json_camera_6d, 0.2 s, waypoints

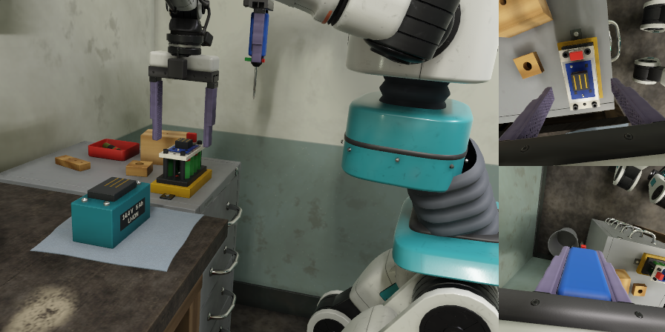R 22 -283 1164, -7 95 29, -16 28 -95, 42. L -137 -59 915, -8 95 30, 97 14 -20, 98. Base. Camera 329, 7 -95 -29
{"right": {"position": [0.022, -0.283, 1.164], "rotation": [0.985, 0.113, -0.129, -0.156, 0.277, -0.948], "gripper": 0.042}, "left": {"position": [-0.137, -0.059, 0.915], "rotation": [0.236, -0.275, 0.932, 0.969, 0.141, -0.203], "gripper": 0.098}, "base": [0.000, 0.000, 0.000]}

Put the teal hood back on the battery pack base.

{"right": {"position": [0.022, -0.284, 1.163], "rotation": [0.985, 0.114, -0.129, -0.156, 0.278, -0.948], "gripper": 0.032}, "left": {"position": [-0.148, -0.061, 0.872], "rotation": [0.236, -0.275, 0.932, 0.969, 0.137, -0.205], "gripper": 0.098}, "base": [0.000, 0.000, 0.000]}
